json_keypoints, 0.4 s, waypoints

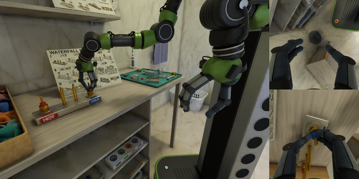R 611 -133 80, -4 5 -100, -91 42 6, 11, tips 0 -14 145, 12 14 147, -12 15 146. L 209 221 133, 38 0 -93, -93 0 -38, 60, tips 0 39 145, 12 -38 146, -12 -38 146. Base. Camera 393 521 314, -4 -93 -36, -100 5 -2
{"right": {"points": [616.3, -139.1, 199.8, 625.4, -139.8, 79.1, 597.1, -126.8, 81.0], "thumb": [0.0, -13.9, 144.7], "index": [11.5, 13.5, 146.5], "middle": [-11.5, 15.2, 146.5]}, "left": {"points": [163.8, 221.2, 243.7, 172.0, 220.7, 117.5, 245.8, 220.5, 147.5], "thumb": [0.0, 38.9, 145.2], "index": [11.5, -37.8, 146.5], "middle": [-11.5, -37.8, 146.5]}, "base": [0.0, 0.0, 0.000]}

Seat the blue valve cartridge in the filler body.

{"right": {"points": [618.4, -141.6, 200.4, 623.0, -139.9, 80.1, 604.9, -131.6, 81.2], "thumb": [0.0, -4.9, 141.1], "index": [11.5, 7.9, 145.3], "middle": [-11.5, 4.5, 142.6]}, "left": {"points": [164.2, 221.2, 243.7, 172.0, 220.8, 117.3, 246.6, 220.6, 147.6], "thumb": [0.0, 39.3, 145.1], "index": [11.5, -38.6, 146.5], "middle": [-11.5, -38.6, 146.5]}}
